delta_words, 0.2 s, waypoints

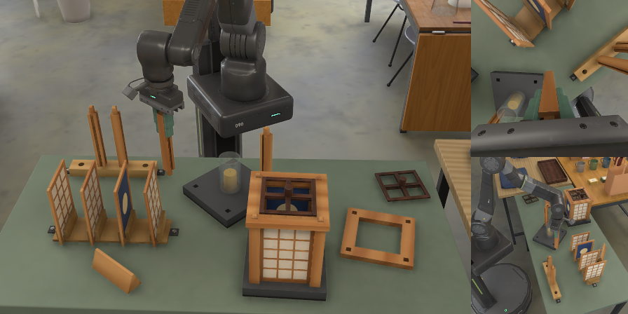R -192 802 1189, 0 100 0, -76 0 65, 22. Base. Camera 1013, -1 60 80, 100 2 0

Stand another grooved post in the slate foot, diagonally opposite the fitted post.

R right 49 down 6 near 2 cw 5 close 22
